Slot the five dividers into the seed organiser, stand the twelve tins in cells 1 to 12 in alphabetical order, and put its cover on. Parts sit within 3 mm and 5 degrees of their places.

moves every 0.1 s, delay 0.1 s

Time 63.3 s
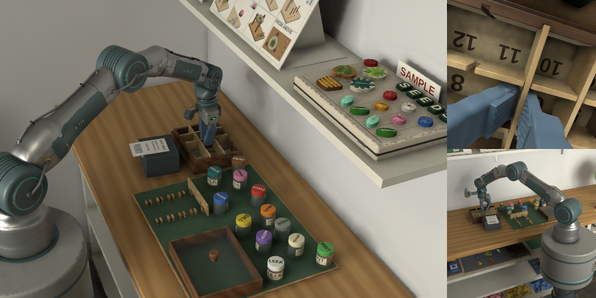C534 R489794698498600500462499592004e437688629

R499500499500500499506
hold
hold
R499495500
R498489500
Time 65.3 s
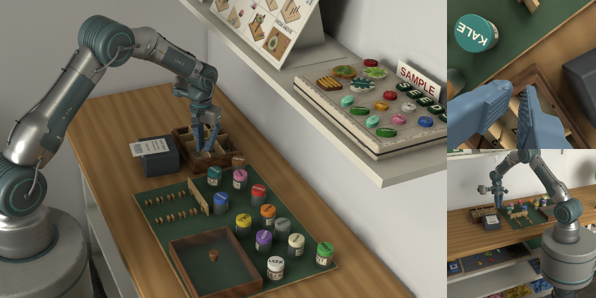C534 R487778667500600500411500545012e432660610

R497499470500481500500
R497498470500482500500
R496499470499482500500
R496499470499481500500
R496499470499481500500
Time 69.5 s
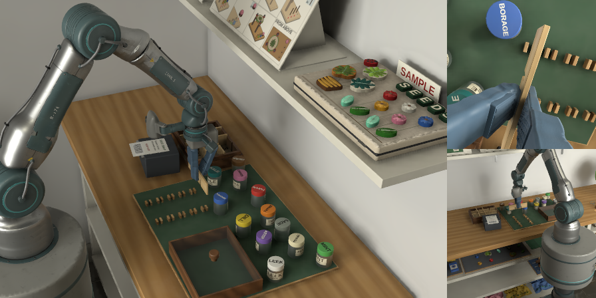C534 R485775630500600499407500462004e428645590

R502495520500518500500
R502498522500518500500
R503499523501518500500
R503498523501519499500
R503498523501519499500
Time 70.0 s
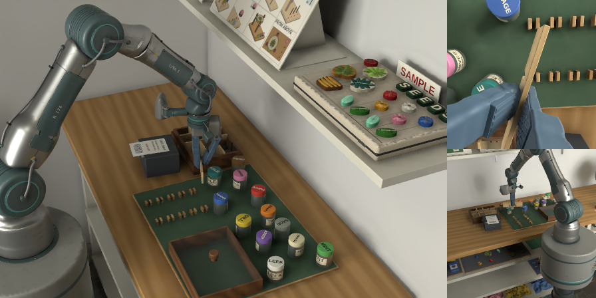C534 R487773641499600499400499494004e429647594

R502499524500518500500
R503499524500518500500
R503499524501519500500
R502498523501519500500
R502498523501519500500
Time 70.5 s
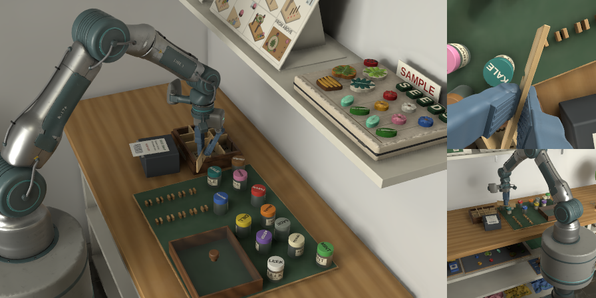C534 R489773654499600499404499529004e431653601

R502499523500518500500
R503499523500518500500
R503499523501519499500
R502498524501519499500
R502498524500518500500
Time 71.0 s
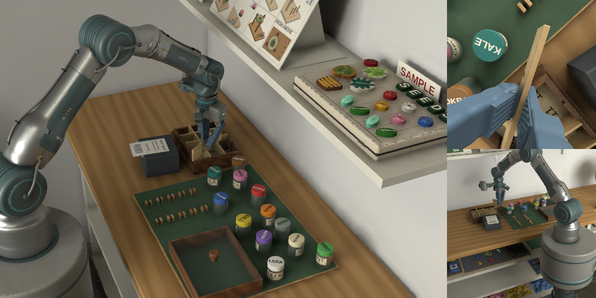C534 R491773666499600499420500560004e433659608

R503499523500518500500
R503500522501519500500
R502499521501519499500
R502500519501518499500
R501502517500518500500
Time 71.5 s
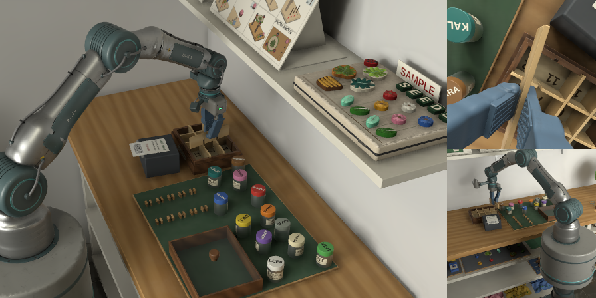C534 R493773678498600499445500583004e435666615

R501506517500515500500
R501509516500510500500
R501511511501505499500
R500511505
R499507501
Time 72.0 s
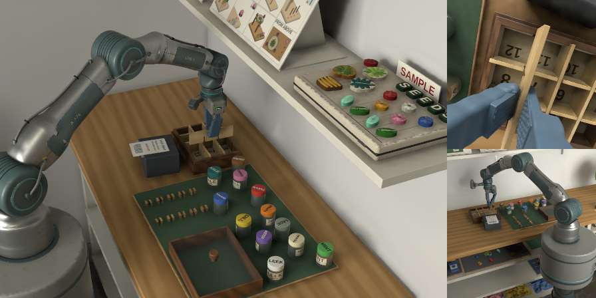C534 R494778686498600500462500593004e437674620

hold
R499498500
hold
hold
hold
R499503499499500503500
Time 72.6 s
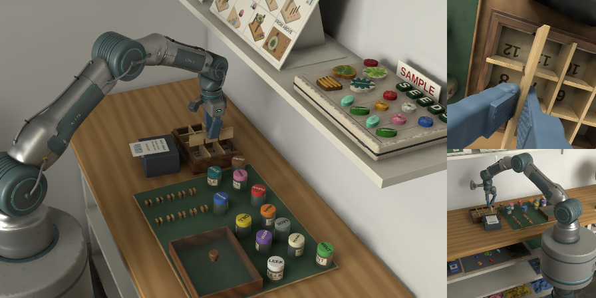C534 R494780686499600500462499593004e437675621

R499507499498500505500
R500510499498499504500
R499508500
R498507499
R498506499
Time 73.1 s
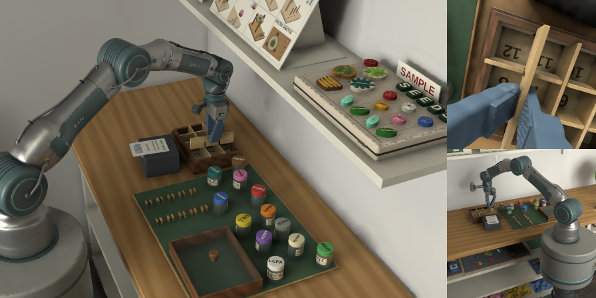C534 R494783686493600498461500592004e439680622

R499504500
R500502500
R500502500501500499500
R499504500502500497500
R499504500502500497500
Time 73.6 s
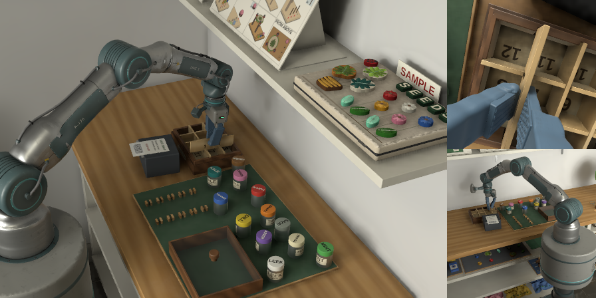C534 R494786686494600498461499592004e440681623

R498504499501500497500
R499504499
R499505499
R499507499
R499509499
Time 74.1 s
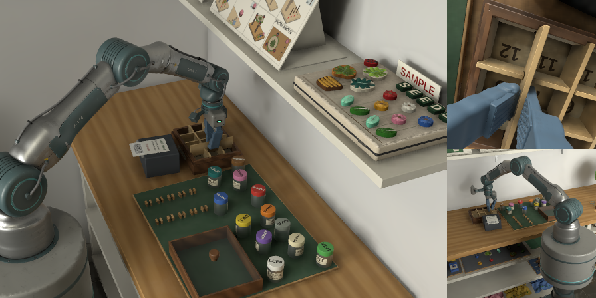C534 R494789687498600500462499592004e439680623

R499509499
R499506500
R499503500
hold
R499500499
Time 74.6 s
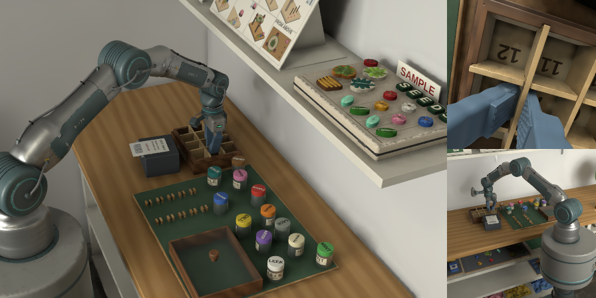C534 R494794687498600500462499592004e440682623

hold
R499500499500500500510
R499500499500500500506
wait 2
R498497499
R498492500
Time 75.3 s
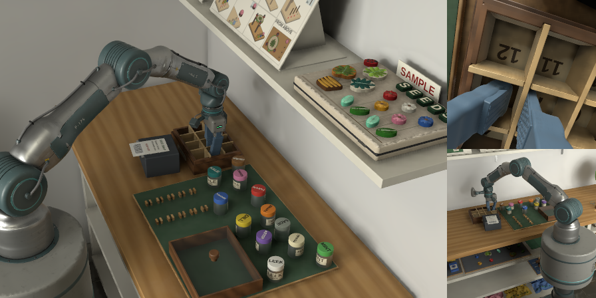C534 R494794686498600500462499592012e440682623

R498484501
R499471501
R499461499500500499533
R500459494499499499500
R501463489498497498500
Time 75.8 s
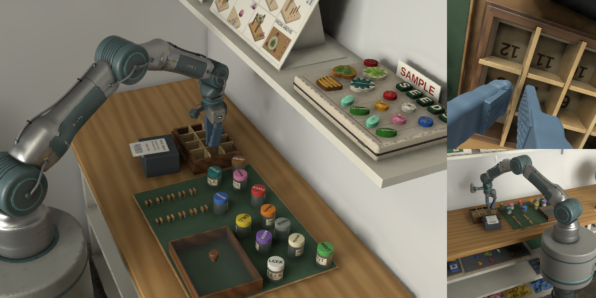C534 R494784687499600500462499592012e438677621

R504475483495492496500
R506487477492488493500
R508496473491486492500
R509498471491485492500
R509498470490485493500
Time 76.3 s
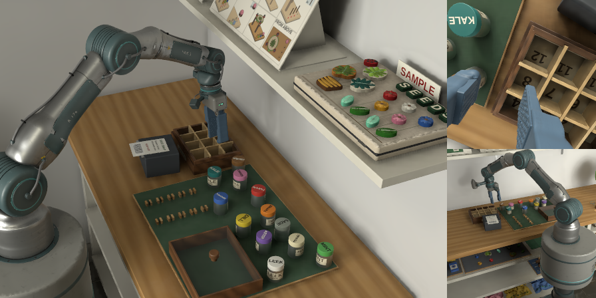C534 R497773677508599491448512585045e434668617

R509498470490485493500
R508498471490485493500
R508498471489485494500
R508497471489485495500
R509498471489484496500
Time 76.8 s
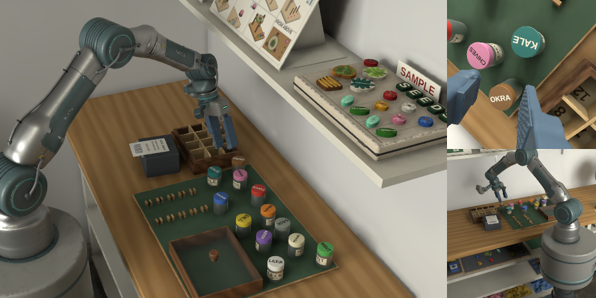C534 R502773662524595479429532563045e431663614

R508497471490484496500
R508498471490485496500
R508498471489485497500
R508498471489484498500
R508498471489484498500
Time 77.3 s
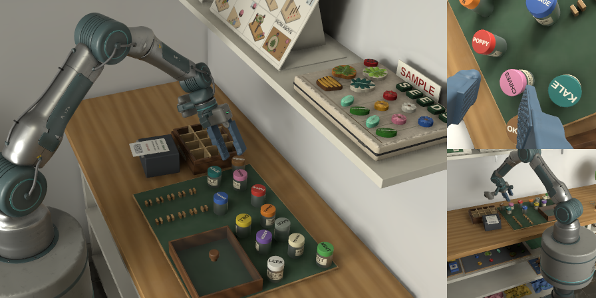C534 R507772647538588470418547533045e430658610

R508497471489485498500
R508498471489485499500
R509498471489485499500
R509497470489484500500
R508497470489484500500
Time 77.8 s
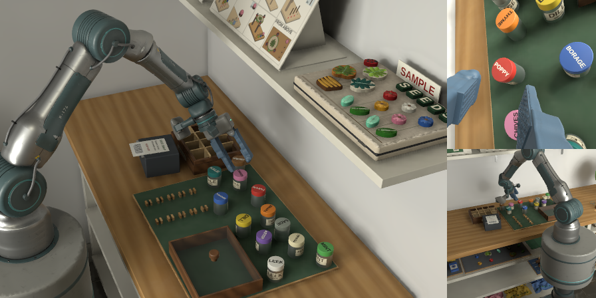C534 R513772632549581467414552498045e430654604

R508498469489485501500
R508498470489485501500
R508498469489485501500
R508498469489485502500
R509498468489485502500
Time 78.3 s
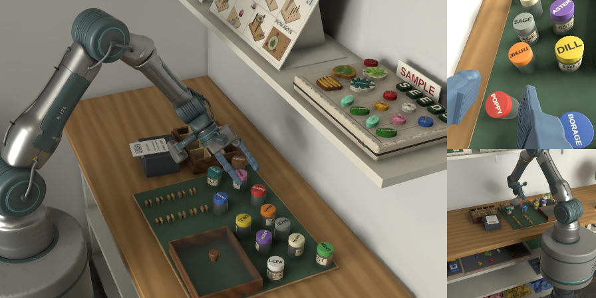C534 R518772616558575467419546464045e431651597

R509498467489484502500
R509498467489485502500
R509498467489485503500
R509498466489485503500
R509498464489485503500
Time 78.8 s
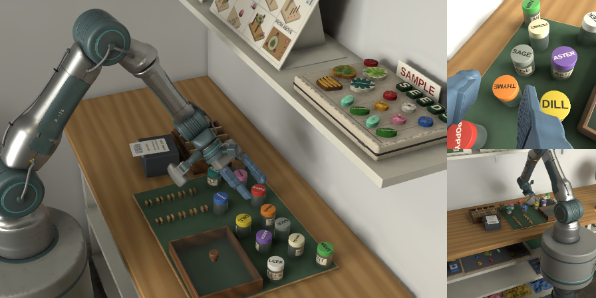C534 R523771599563572470432532434045e434648588

R509498464489485504500
R510498464489485504500
R510498465489485503500
R508499467489485503500
R507499472489487503500
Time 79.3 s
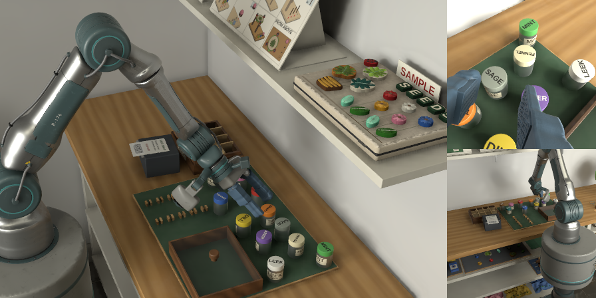C534 R529771580566571475453513413045e436646577

R505499478491489503500
R504500483495493502500
R503501485
R501501491
hold
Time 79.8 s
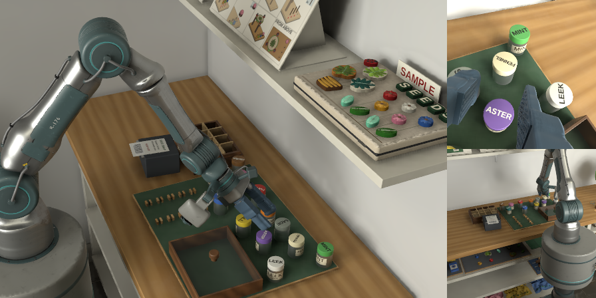C534 R533772569567571478469500405045e438646570

hold
hold
hold
R499508500
R499519500
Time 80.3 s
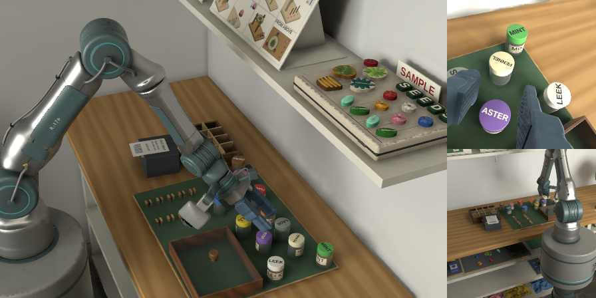C534 R533772569567571478468500405045e439646570

R499524500
R498522500
R498517501
R499512501
R499506501
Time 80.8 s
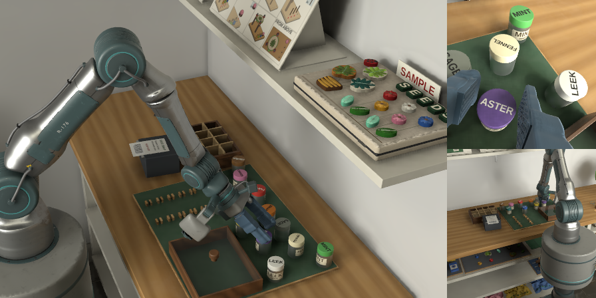C534 R533783569567571478468500405045e446653572

hold
hold
R499499499500500500491
hold
hold
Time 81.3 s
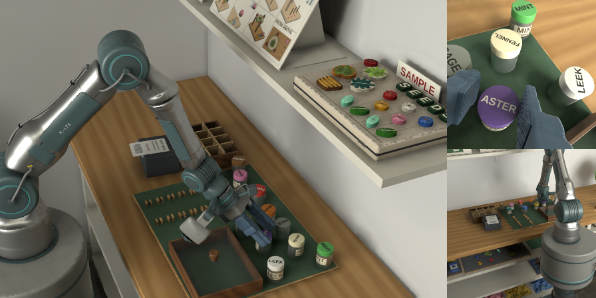C534 R533785569567571478468500405045e447654573

hold
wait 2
R499492500
R499484500
R498471500
R497462501
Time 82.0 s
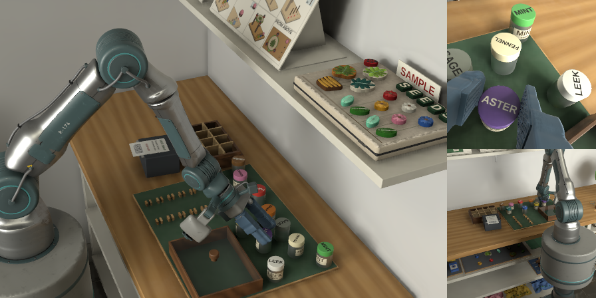C534 R533783569567571478468500405041e446652572

R495459509
R494464520
R491478536
R488492548
R486498554500499500500
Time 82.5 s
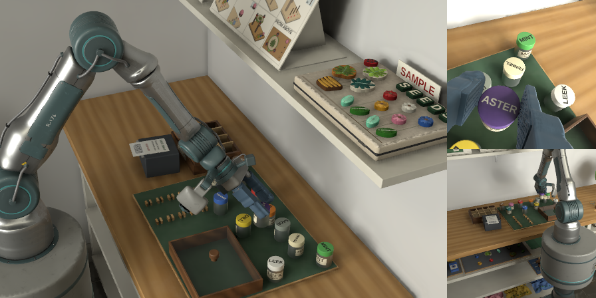C534 R531766578567571478468500405041e433643574

R485499555
R485499554
R486499554
R486499554
R485498554
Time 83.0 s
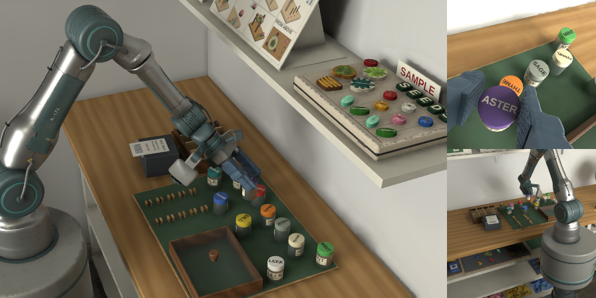C534 R524766606567571477468500405041e430645588

R485498554
R486498554
R486499554
R486498554
R485498554500499500500
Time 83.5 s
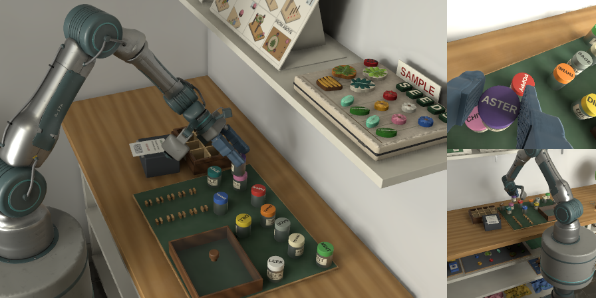C534 R516766635567571477468499405041e426650603

R485498554
R486499554
R486499553
R486499553501499499500
R486498554
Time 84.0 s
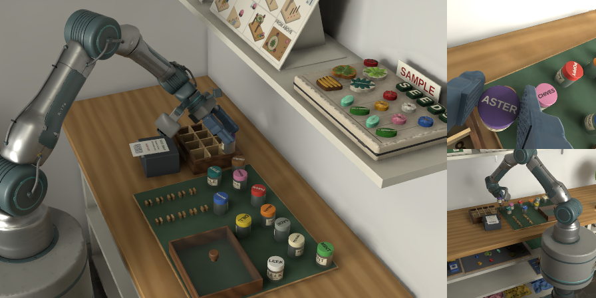C534 R509766664567571477469499405041e423659617

R486498554
R486498554500499500500
R486498553
R486499552
R487500549
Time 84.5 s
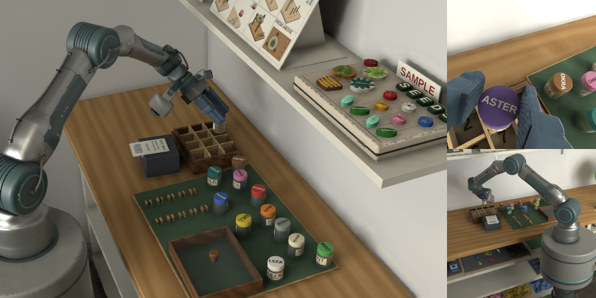C534 R502766693567571477470498405041e419674632

R489501543
R492502531
R495503518
R498501506
R500500500500499500500
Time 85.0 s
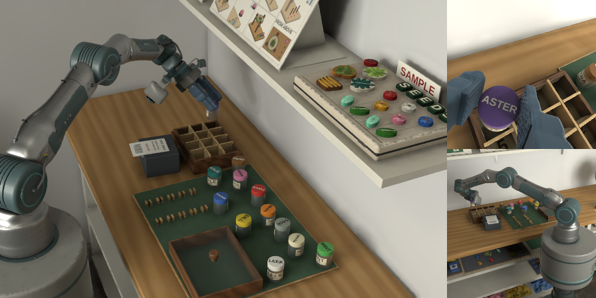C534 R497767713567571478470499405041e417692643

R500498499
hold
R499500498
R499506498
R499512498500499499500
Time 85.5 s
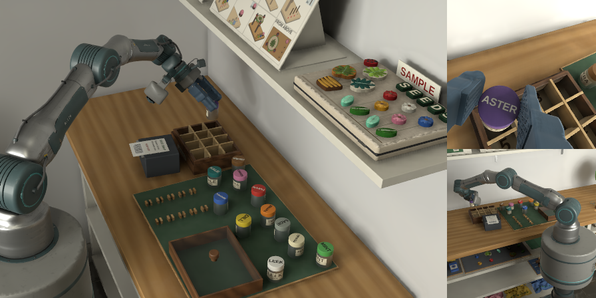C534 R496768713567571478471499404041e417693643

R499516498
R499517499
R499519499
R499521499
R499520498
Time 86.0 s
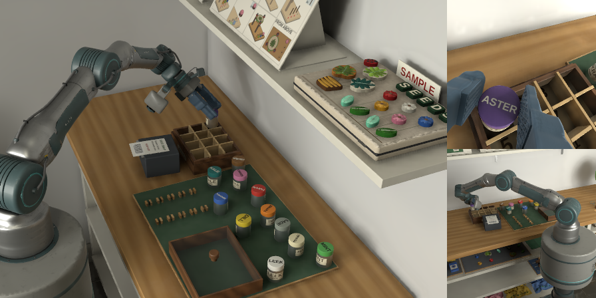C534 R496777713568570479471499404041e417696644

R500517498
R500509499
hold
hold
hold
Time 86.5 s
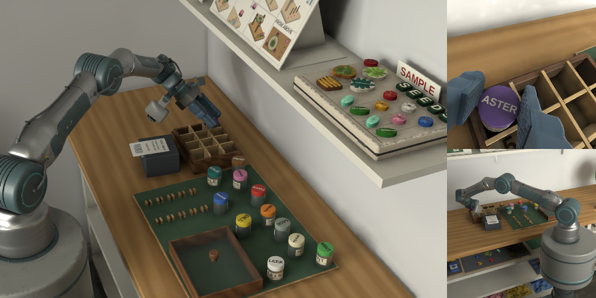C534 R496784713568570479472499404041e418701645

hold
hold
hold
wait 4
R499499498500500500510
R499499498500500500504
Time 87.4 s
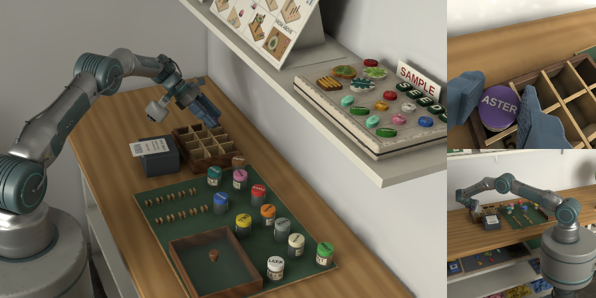C534 R496784713568570479472499404041e418701645

hold
hold
R500497499
R500493498
R499486497
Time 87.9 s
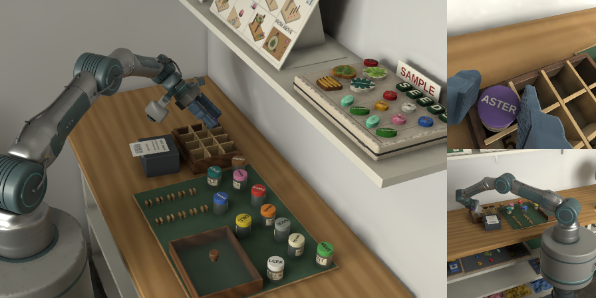C534 R496784713568570479472499404045e418700645

R499475494
R500468489
R503474473500498500500
R504486457500497500500
R504495448500497501500
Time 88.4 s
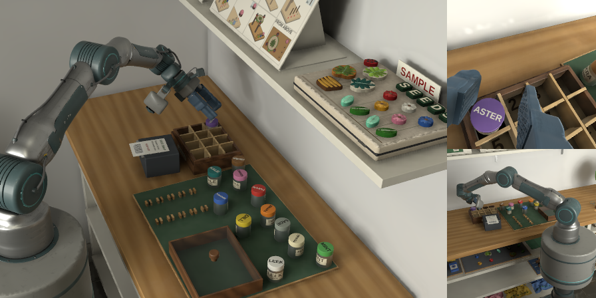C534 R497773708569570480473499404045e417688641

R503498447500497501500
R504499446500497501500
R504499446500498500500
R504499446500498500500
R504500446500498501500
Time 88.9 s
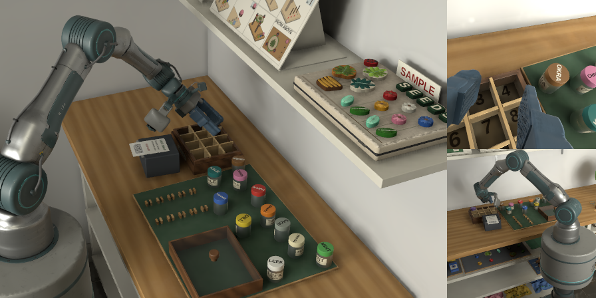C534 R499772680570570485479500402045e418665626

R504499446500497501500
R504499446500497500500
R504499447500498500500
R504499447500498500500
R504499447499497500500
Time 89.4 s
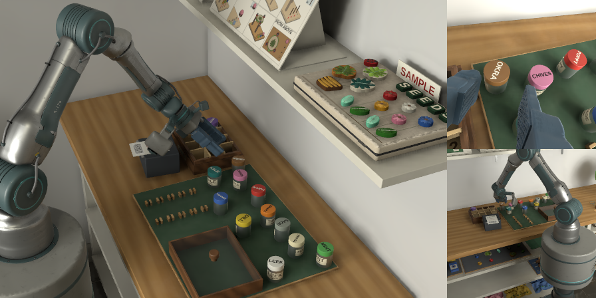C534 R502772652570571489485500401045e420652610

R504499446499497500500
R504499446500498500500
R503499447500498500500
R503499452500497500500
R502500458500497500500
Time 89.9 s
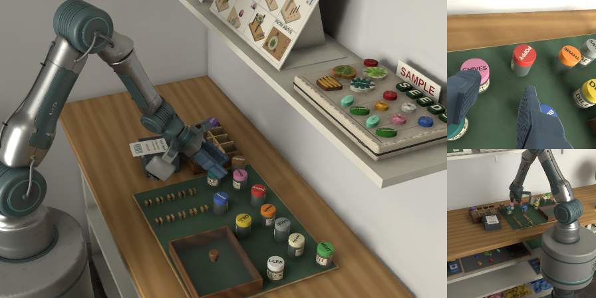C534 R505772625570571494490501400045e423644595

R501501469
R500502482
R500501492
hold
hold
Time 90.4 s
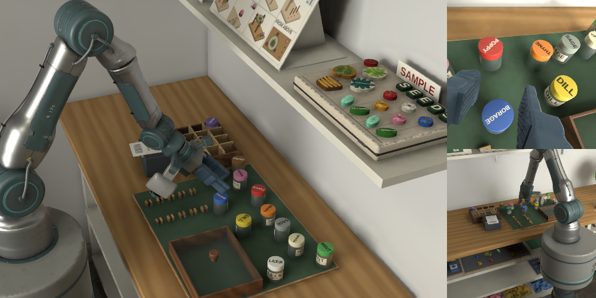C534 R506773611570571496493501400045e425642588

hold
hold
hold
R498507499
R498516498
R498522499
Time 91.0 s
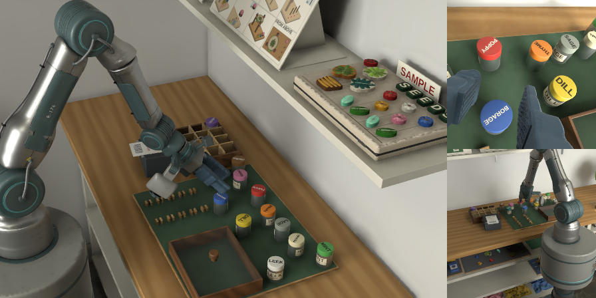C534 R506774611570571495493501400045e425643588

R499521500
R498517501
R499512501
R498506501
R499502500
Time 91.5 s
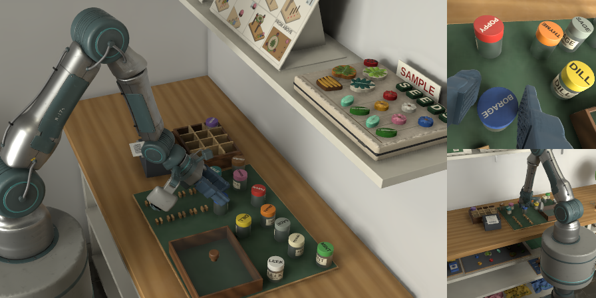C534 R506784611570571495493501400045e432649593

hold
R499499499500500500492
hold
hold
hold
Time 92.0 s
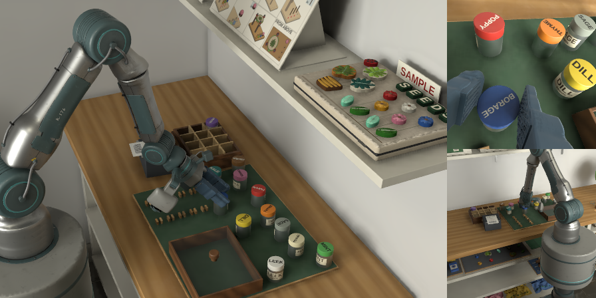C534 R506785611570571495493501400041e433650594

hold
R499498500500500500495
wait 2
R498499499
R498498499
R499492499
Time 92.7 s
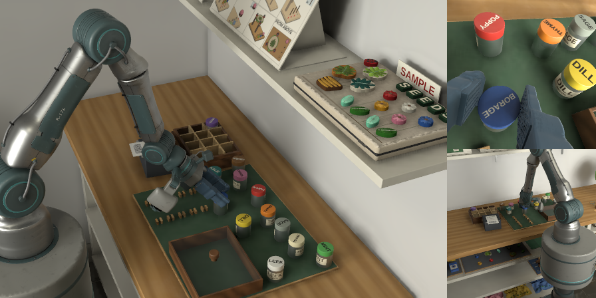C534 R506785611570571495493500400041e433650594

R499483499
R498471499
R499461501
R499459511500501500500
R498465524500502500500
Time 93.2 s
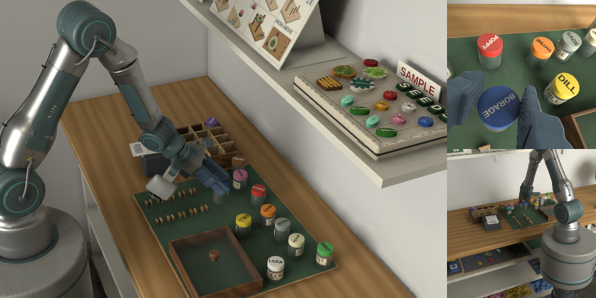C534 R506773611570571495493501400041e426643589

R497479540500504500500
R497492551500505499500
R496499556500505500500
R496499556500505500500
R496498556500505500500
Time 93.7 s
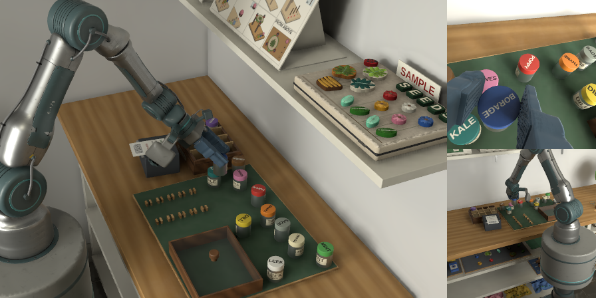C534 R504766635569571489485500401041e419643597

R496498556500504499500
R496498556501504499500
R496498556501504500500
R496498556500505500500
R496498556500505499500
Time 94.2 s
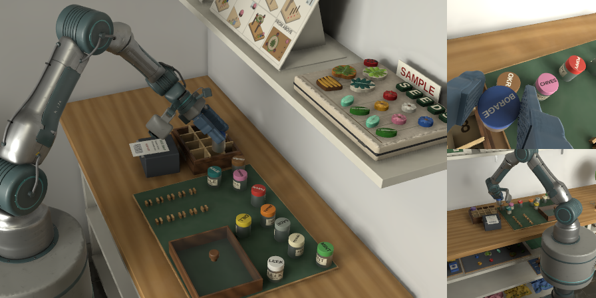C534 R503766665568571482476499403041e419655614

R496498556500504499500
R497498555501504499500
R497499551501504500500
R498501545500504499500
R498503533500503499500
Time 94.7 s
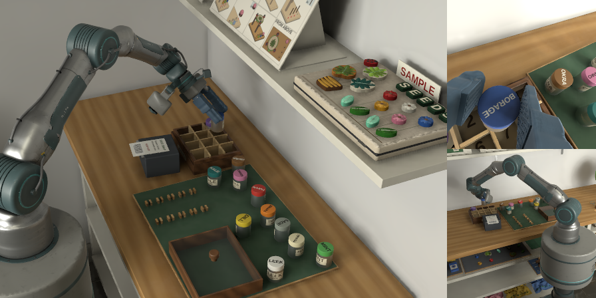C534 R501766694566571475467498406041e419674632

R499504519
R500501507
R500499501
hold
hold
hold
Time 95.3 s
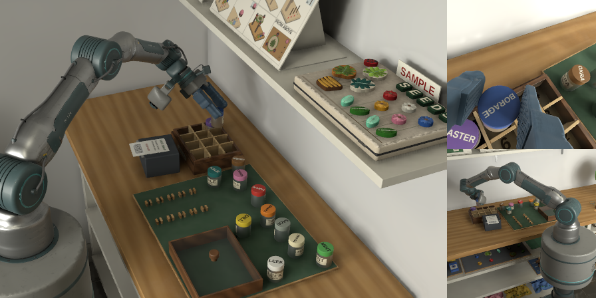C534 R501768701566570474465498406041e419685638

R500506498
R500513498
R500517499
R499516500
R499518499
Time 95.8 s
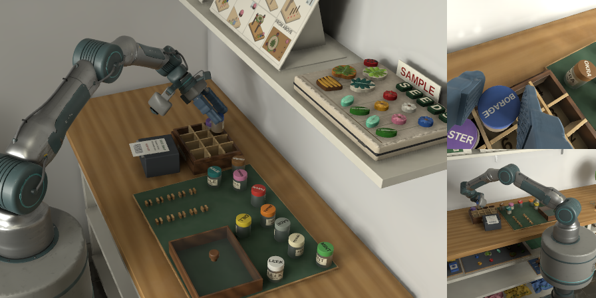C534 R501774701566570474465498407041e420687639

R499521499
R500520499
R500516499
R499509499
R499502499
